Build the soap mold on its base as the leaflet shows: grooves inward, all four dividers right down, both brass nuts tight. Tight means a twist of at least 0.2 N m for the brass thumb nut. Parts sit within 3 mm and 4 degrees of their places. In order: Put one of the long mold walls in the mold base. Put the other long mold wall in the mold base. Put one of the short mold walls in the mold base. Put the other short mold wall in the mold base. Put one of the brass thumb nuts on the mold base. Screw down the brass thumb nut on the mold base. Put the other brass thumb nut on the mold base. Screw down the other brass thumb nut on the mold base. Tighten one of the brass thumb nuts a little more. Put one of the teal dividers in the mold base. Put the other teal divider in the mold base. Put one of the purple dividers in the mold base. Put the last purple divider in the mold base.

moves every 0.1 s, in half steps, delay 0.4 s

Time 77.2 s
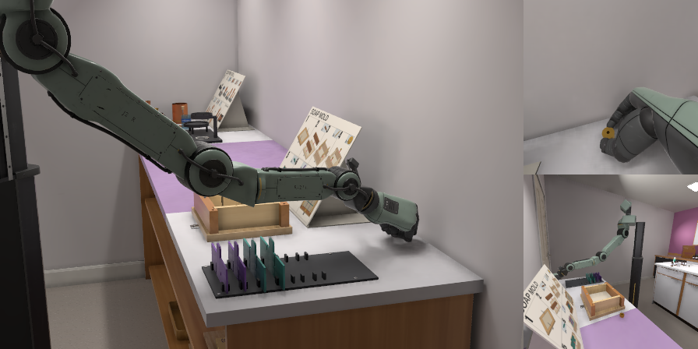C513 R585628651518574565597500474010t520535648i521576650m508552585r486548576e470571581

R414448525502448498500t501510498i501491498m500500496r500501497
R403446538502440500500m500501497r500501497
R400448550502436500500r500501498
R400452560502434500500
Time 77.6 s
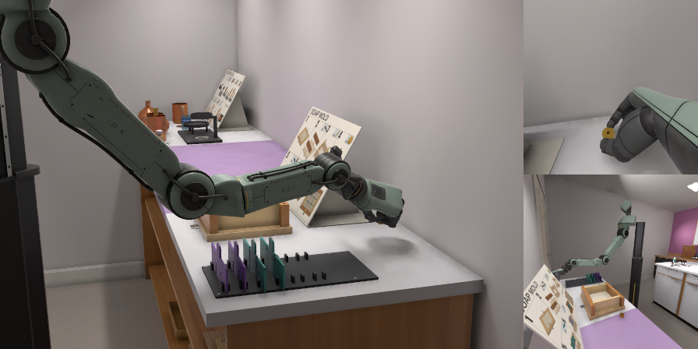C513 R572619652507575566600498492010t519535648i521576650m508552580r486549571e461581576

R403456568500434502500
R404462574500434504500
R404470580500434504500
R410478579500438502500
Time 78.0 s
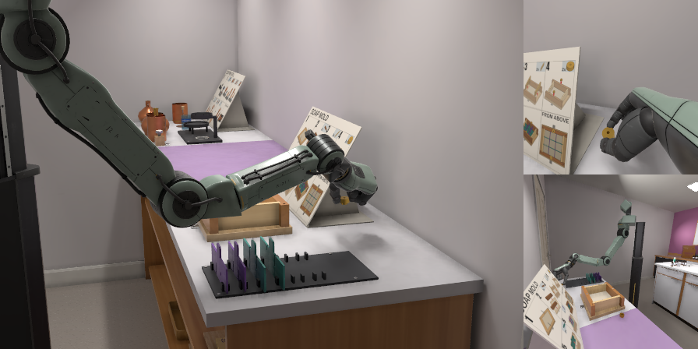C513 R549608661479575563594496535010t519535648i521576650m508553577r486551568e458584573

R418488575500442502500
R425500570498448502500
R436514559498460502500
R450524548498472502500
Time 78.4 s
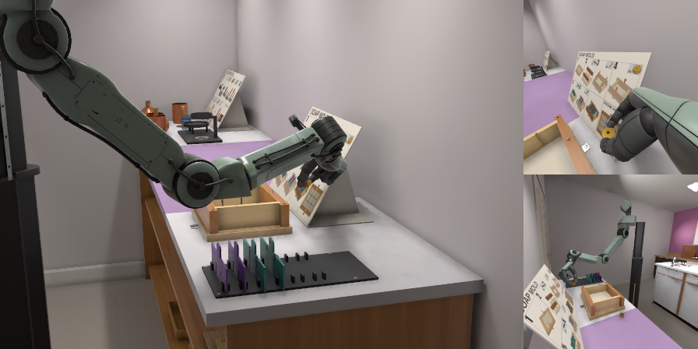C513 R527601677452575545566497575010t519535648i521576650m508553577r486551568e463577581

R468528531498484502500
R485522513500494500500
R494514502
R498506500t501508498i501493498m500501499r500501499
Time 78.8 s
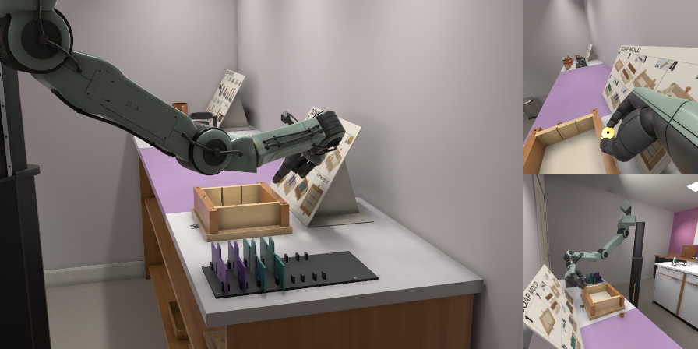C513 R512601689439575526539499592010t519535648i521576650m508553577r486551568e469563594

R500502500500500500500t501504499i501496499
Rt501503499m500500501r500500501
Rm500499503r500499503
Ri500496499m500499504
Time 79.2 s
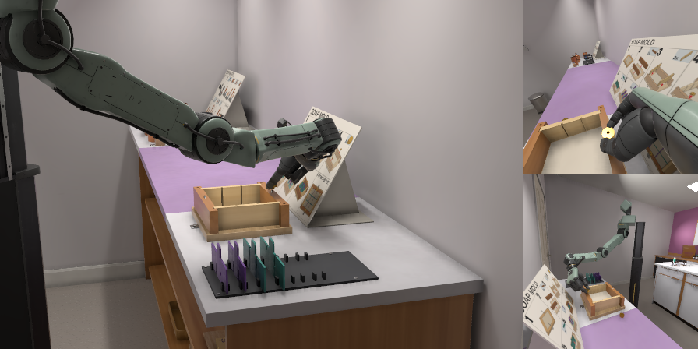C513 R508607693437574521532500595010t519535648i521576650m508553576r486551568e470558598

Rr500499502
hold
hold
R500500502
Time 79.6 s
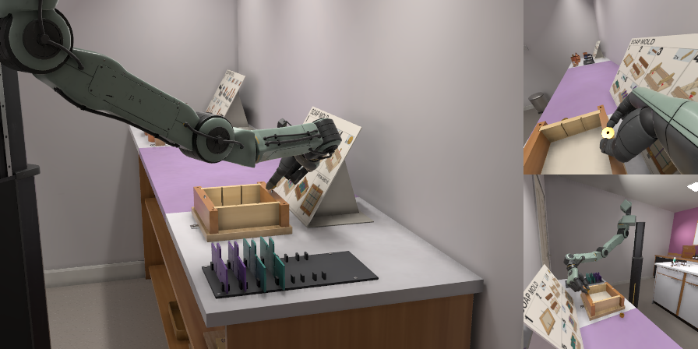C513 R508607693437574521532500595011t520534648i521576650m508553578r486551569e470558599

R498502502
hold
R500504500
R500504500
R500504500
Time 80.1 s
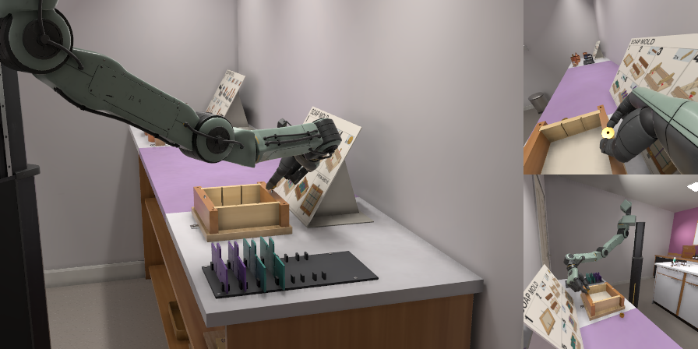C513 R508607693437574521532500595011t520534648i521576650m508553580r486550571e470558599

R500506500
hold
R500502500
R500502500500502500500
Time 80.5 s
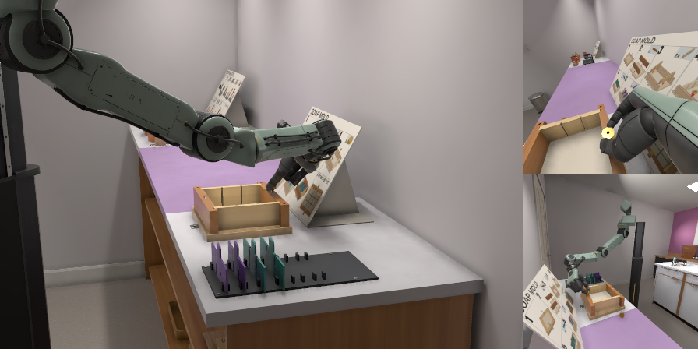C513 R507608693437574521532500595011t520534648i521576650m508553580r486550571e470557599

R500500498500510500500
R500500498500518500500
R498502496500526500500t500506499m500500501r500500501
R498502496500530500500t500507499i501495499m499500500r500501500
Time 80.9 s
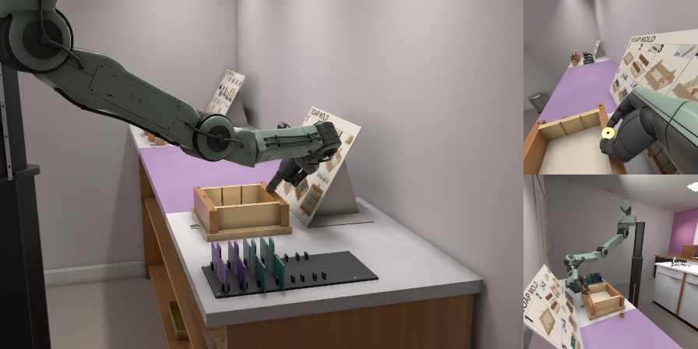C513 R508609693437574521532500595011t520534648i521576650m508553580r486550571e470557599

R496500496500534500500t500508499i501494499m500500499r500501499
R496502496500538500500t501509498i501493498m500501497r500501498
R496502494500544500500t501510498i501492498r500500497
R494502494500548500500i501492498m500501498r500500498
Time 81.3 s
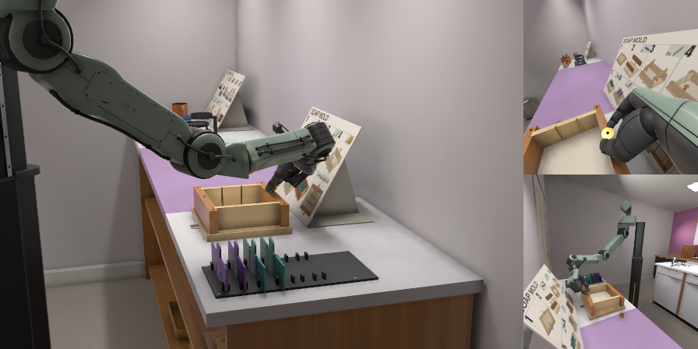C513 R508609693439575527541500591012t520534648i521576650m508553580r486550571e464568595

R494502496502550500500m500500498
R494502496502554500500r500501499
R492502497500556500500
R492502499500554500500
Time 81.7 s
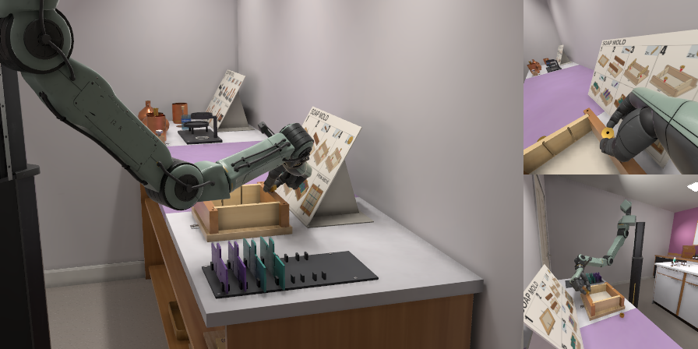C513 R507609692451575545568500574011t520535649i521575650m508554578r486551569e452582588

R492502499500552500500
R492502499500552500500
R492502501500554500500
R492502501498554500500
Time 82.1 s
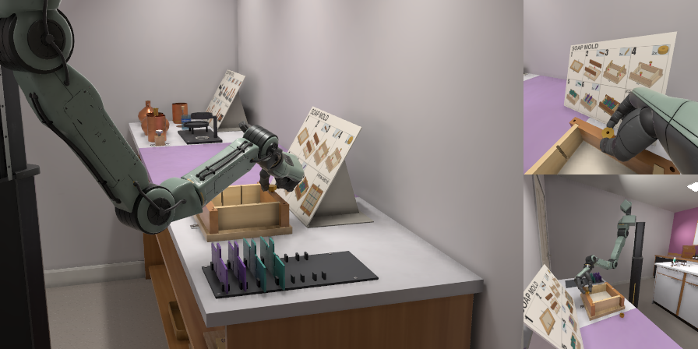C513 R507609692473574561591500541011t519535649i521576650m508554576r486552567e438592583

R492502503498556500500
R492502503498558500500
R492502505498560498500
R494502504498556498500
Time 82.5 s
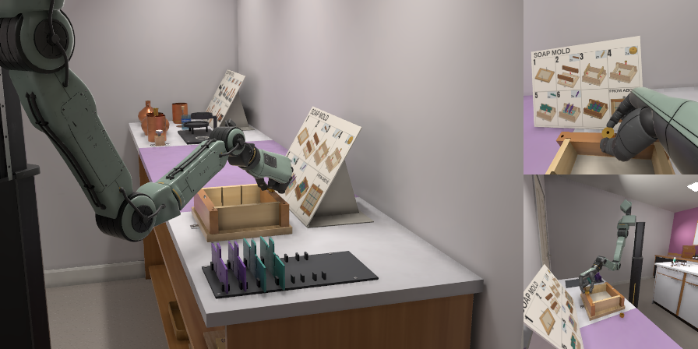C513 R506609692498574567600500502011t519535649i521576650m508554576r486552567e428595583

R494500504498546500500
R496500502498530500500t501504499i501496499
R500500502t501500500i500499500
R502498500496498502500t500499500i500501500
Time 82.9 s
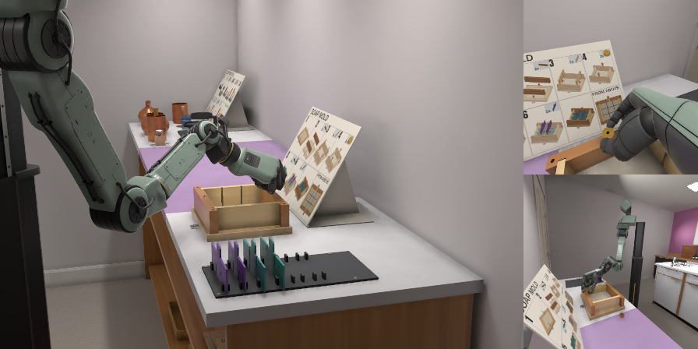C513 R506609692527574562592500460011t519535649i521576650m508554576r486552567e424592592

R504498500494486504500
R504498500490474505500t500499500i500501500
R504500500487466507500t501499500i500502500
R506498500485460507500t500495500i499506500m500500501r500499501
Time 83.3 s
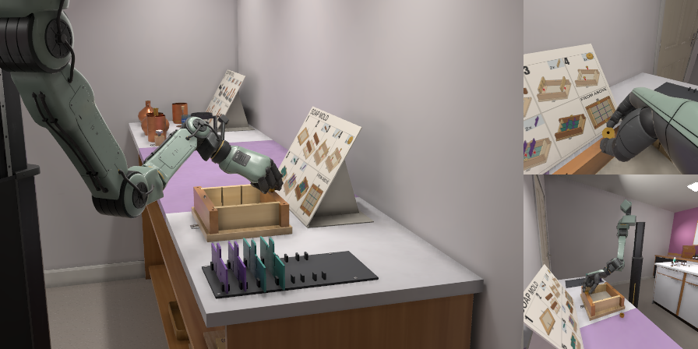C513 R506609692541574554580500440012t519534649i521576650m508554576r486552567e423588600

R506498500485456507500t500496500m500499507r500498506
R506498502484458505500r500497508
R504498502484458503500m500500507r500497508
R504496504484456503500t501500500m500500503r500499506
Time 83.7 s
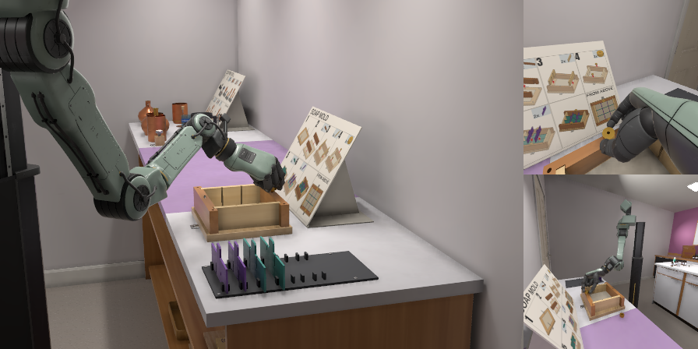C513 R506609692528579554589499455014t519533649i521578650m508554576r486552567e425589597

R504498502482458501500m500500503r500500504
R504498502482458499500m500500503
R502498502484458499500
R502498504484458497500m499500503
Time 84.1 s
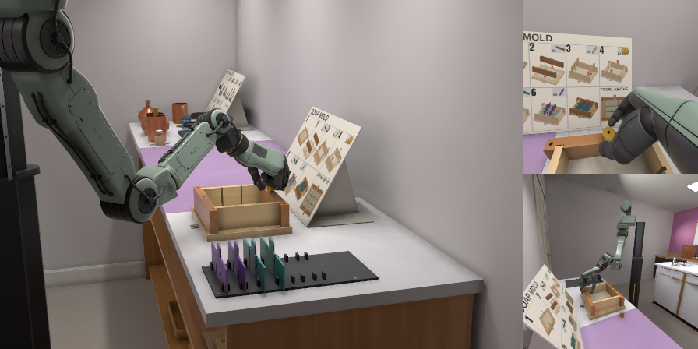C513 R506609692508587549599499486020t519529649i520584650m508553583r486549575e430589594

R502498504484458495500
R502498504483458493500m500500502
R500498504485458493500
R500500502485458493500m500500501
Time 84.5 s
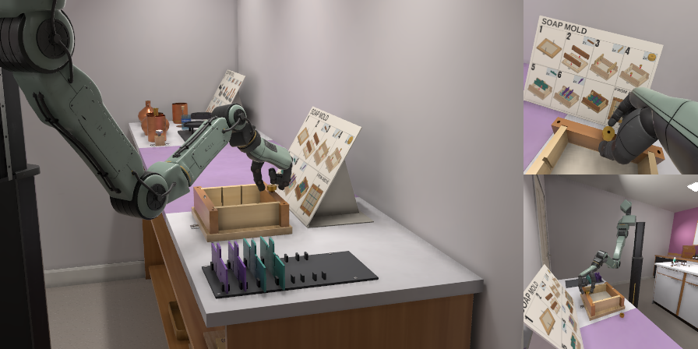C513 R506609692493593537598500519020t520529649i520584650m508553586r486549579e435587595

R500498502487458491500
R498500504487458489500
R498498504489458487500
R500498502491468491500
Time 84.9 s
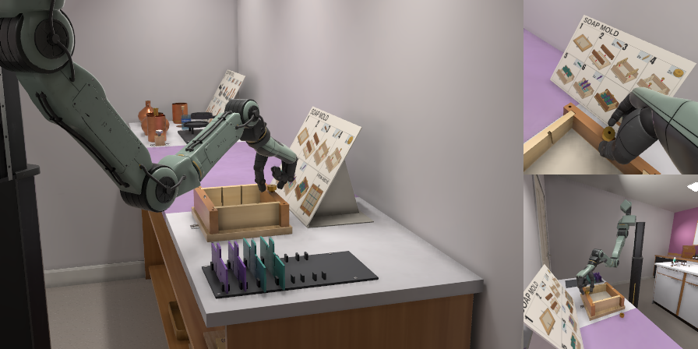C513 R506609693488597522587500549020t520529649i520584650m508552589r486549579e440583597

hold
hold
R498500500500498500500
R498500500498484494500
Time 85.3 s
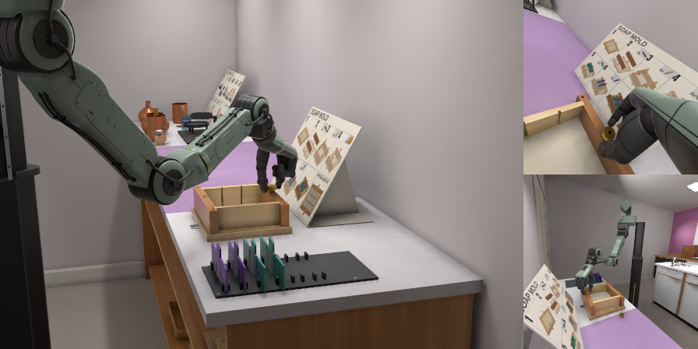C513 R506609693492599508566499575020t520529649i520584650m508552589r486549579e444580599

R498498502493470491500
R498498502493470491500
R498500500495478492500
R498502498498486496500
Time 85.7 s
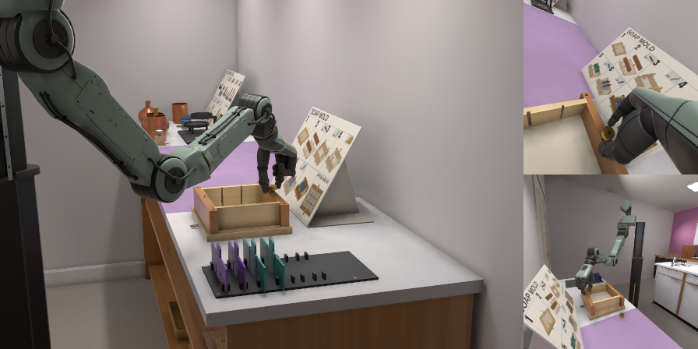C513 R506609693493600506561500579020t520529649i520584650m508552589r486549579e445579599

R500498500500492498500t500502500i500497500
R500498500t500505500i500494500
R500500500t500505500i501493500
Rt500505500i501493500
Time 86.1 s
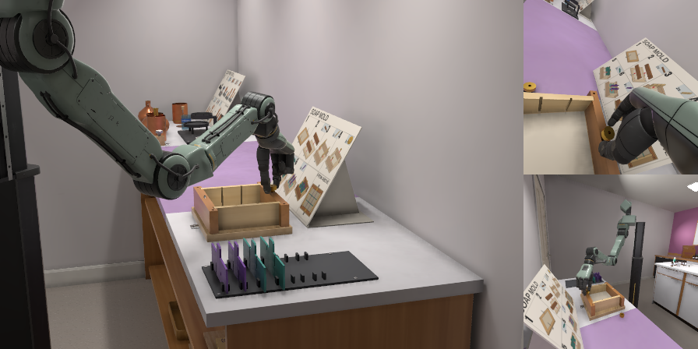C513 R506609693499600500544500590020t520529649i520584650m508552589r486549579e446578600

Rt500504500i501493500
Rt500499500i500497499
Rt500503499i500494498
Rt500508498i501491497m500500497r500500497
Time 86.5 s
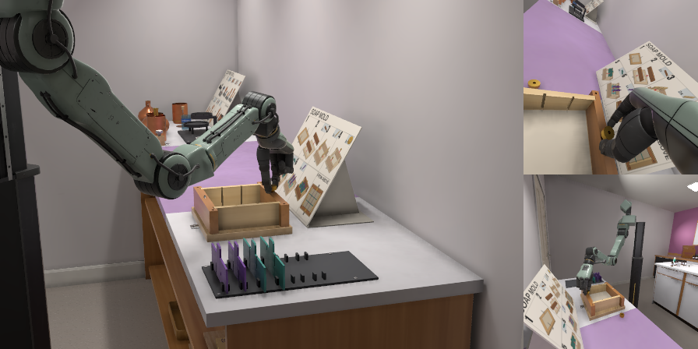C513 R506609693500600500541500591013t520533649i521579651m508552589r486549579e446578600

Rt501510497i502489497m500500496
Rr500500496
Rt501510498i502488497m500500496r500500497
Rm500500496r500500497
Rm500500496r500501497
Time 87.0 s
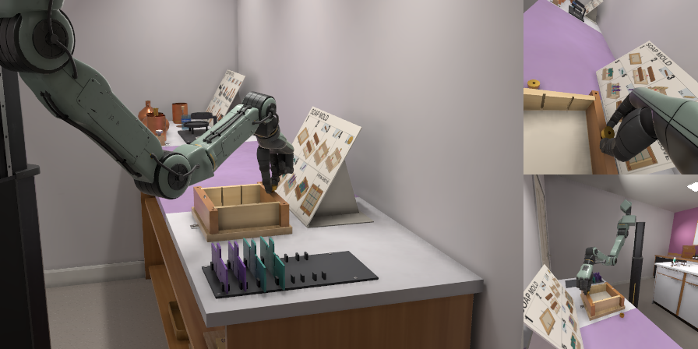C513 R506609693500600500541500591010t520535649i521576650m508553589r486549578e446578600

Rt501507498i501493498m500500501r500500501
Rt500499499i500501499m500500504r500500504
Rt499495500i500505500m500500505r500499505
Rt495496500i504503500m500501504r500500504
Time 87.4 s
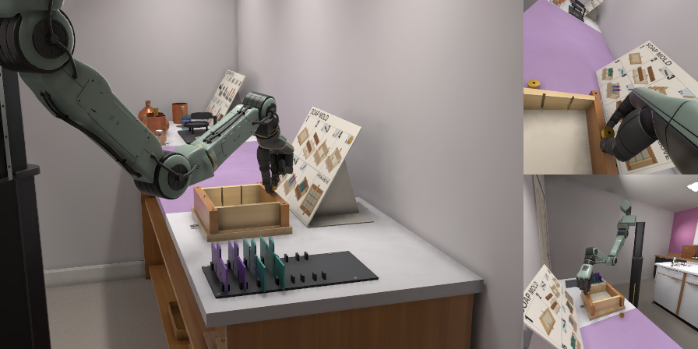C513 R506609693500600500541500591010t520535648i521576650m508553583r486549574e446578600

Rt489500500i511500500m500501504r500500503
Rt485506500i515494500
Rt486509500i513492500m500500502r500500502
Rt493509500i506492500m500500502
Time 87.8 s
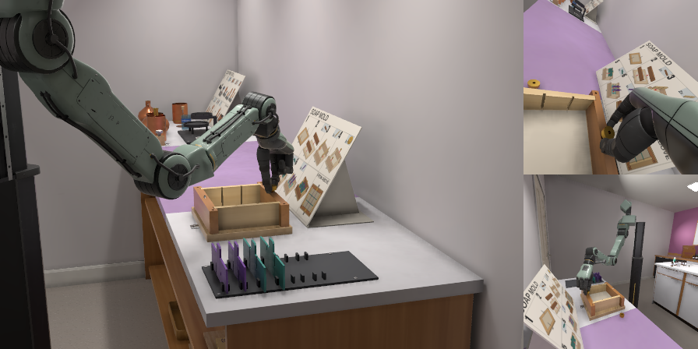C513 R506609693500600500541500591013t520534648i521578650m508553586r486549577e446578600

Rt502509500i499491499r500500502
Rt507509499i494490498
Rt509506500m500500501
hold
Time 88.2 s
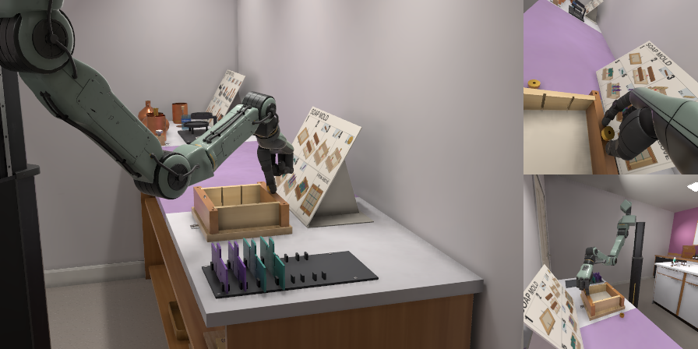C513 R506609693500600500541500591008t504537649i537574650m508553590r486549580e446578600

Rt509504500i496495498r500500501
Rt509504499i494496498m500501501
Rt511504498i493496497
Rt512504498i492495497
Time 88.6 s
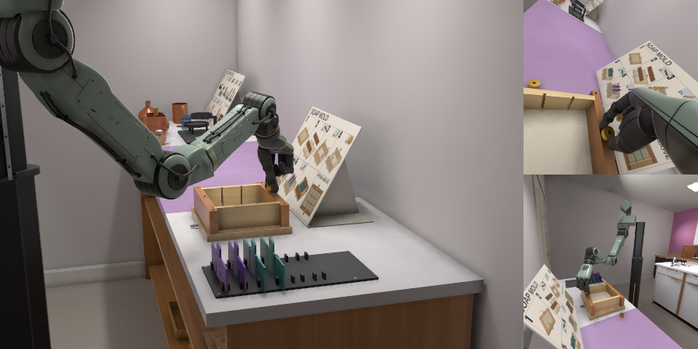C513 R506609693500600500541500591000t504543648i536568650m508553591r486549582e446578600

Rt513506498i493494497
Rt512507498i494493498
Rt510508498i496492498
Rt505500500i496500500
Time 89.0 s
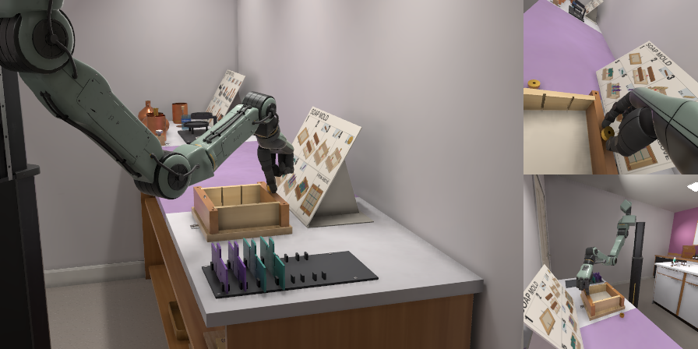C513 R506609693500600500541500591005t508539649i531572651m508554592r486548582e446578600

Rt503498500i498502500
Rt502496500i499504500
Rt499496499i502503499
Rt491499499i508501499
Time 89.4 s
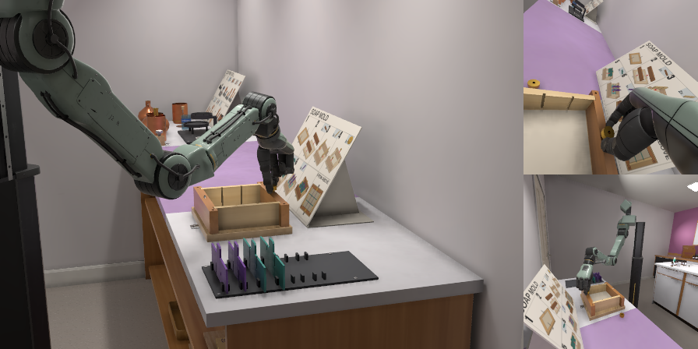C513 R507609693500600500541500591010t518536649i522576651m508554593r486548582e446578600

Rt484504500i514496500
Rt483508500i516492500
Rt489509500i510491500
Rt498509500i502492499
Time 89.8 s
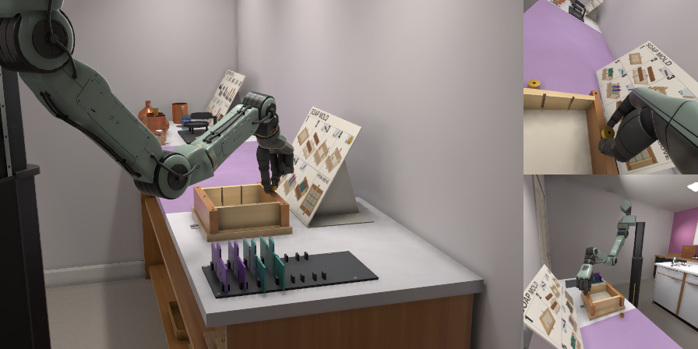C513 R506609693500600500541500591016t521532649i521579651m508554593r486548582e446578600

Rt505510499i495491498
Rt508509499i494491498
Rt508505500i495494499
Rt509504500i496495499
